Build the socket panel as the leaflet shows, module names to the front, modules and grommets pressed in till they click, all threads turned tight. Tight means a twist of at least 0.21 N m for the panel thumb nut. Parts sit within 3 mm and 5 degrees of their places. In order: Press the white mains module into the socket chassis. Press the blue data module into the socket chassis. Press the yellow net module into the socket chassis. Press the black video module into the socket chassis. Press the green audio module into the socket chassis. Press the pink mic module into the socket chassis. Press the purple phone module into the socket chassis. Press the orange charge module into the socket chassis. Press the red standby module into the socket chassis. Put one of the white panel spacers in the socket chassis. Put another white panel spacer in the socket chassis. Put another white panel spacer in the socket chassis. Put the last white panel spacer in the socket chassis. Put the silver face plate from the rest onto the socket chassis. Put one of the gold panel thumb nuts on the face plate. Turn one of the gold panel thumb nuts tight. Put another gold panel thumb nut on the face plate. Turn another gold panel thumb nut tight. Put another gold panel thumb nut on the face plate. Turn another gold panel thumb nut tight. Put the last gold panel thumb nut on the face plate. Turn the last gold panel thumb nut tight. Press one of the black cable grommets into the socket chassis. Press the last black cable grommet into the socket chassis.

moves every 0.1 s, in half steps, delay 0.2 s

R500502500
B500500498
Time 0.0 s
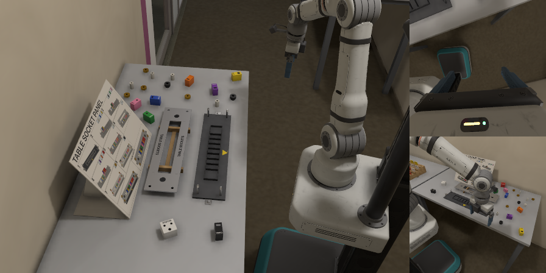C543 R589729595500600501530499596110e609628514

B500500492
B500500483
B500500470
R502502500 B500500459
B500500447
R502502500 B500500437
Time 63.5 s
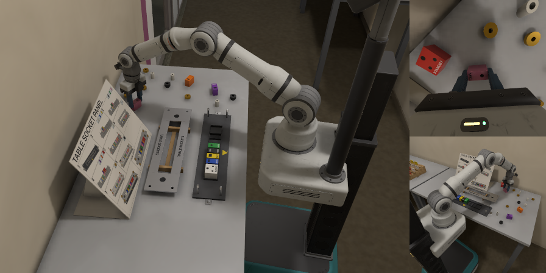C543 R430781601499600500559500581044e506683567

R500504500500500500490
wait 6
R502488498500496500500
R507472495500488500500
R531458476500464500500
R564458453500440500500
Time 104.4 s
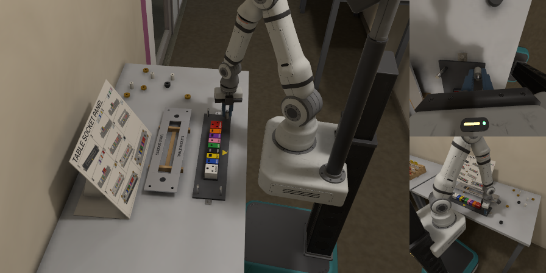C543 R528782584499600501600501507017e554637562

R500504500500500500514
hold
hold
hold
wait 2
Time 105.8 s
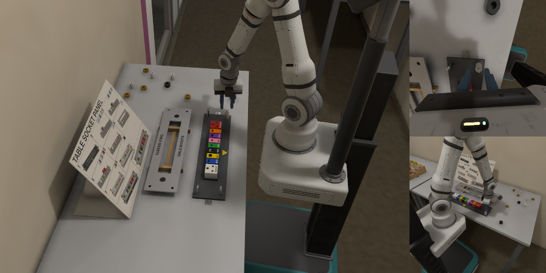C543 R526769587499600501600501506031e562631554

R413492600500504500500
R408500608500504500500
R406506607500504500500
R406508607500504500500
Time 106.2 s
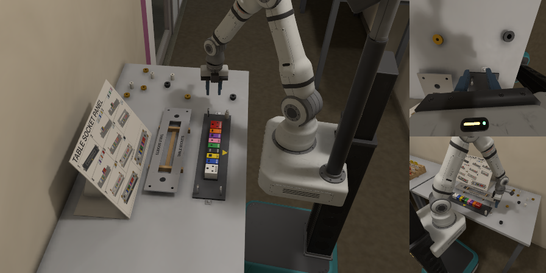C543 R509766606499600500600501503038e554638564

R409510606502504500500
R409514606502504500500
R409518606502504502500
R409520606500504502500
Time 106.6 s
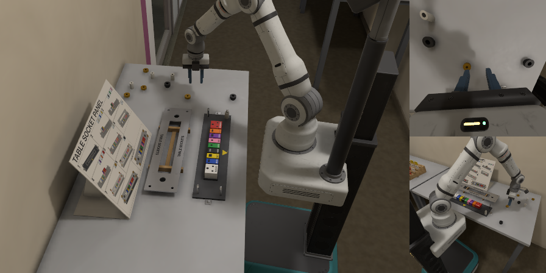C543 R490767628500600500600500501038e542651577

R413524602500504500500
R423526589502504500500
R437528573
R458524547502502502500
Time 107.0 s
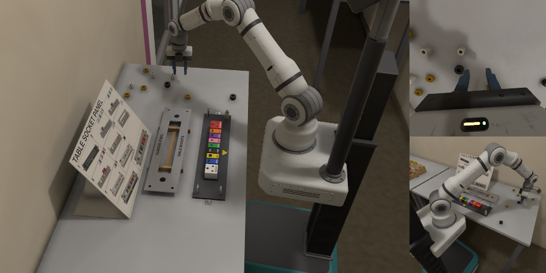C543 R473771648500600500600500498038e531670590

R477522527
R491514511502502502500
hold
R500502500
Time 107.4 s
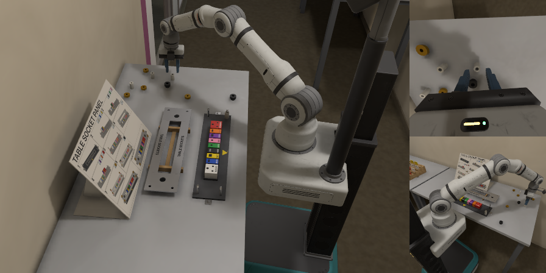C543 R467775655499600500600501496038e527680594

R500502500500500500500
hold
R500504500
R500514500
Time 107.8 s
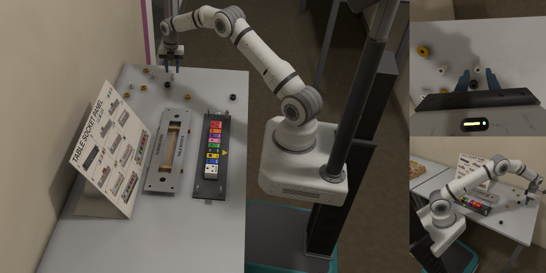C543 R467775655499600500600501496038e527680594

R498528500
R498536500
R500534500500500500462
R500524498
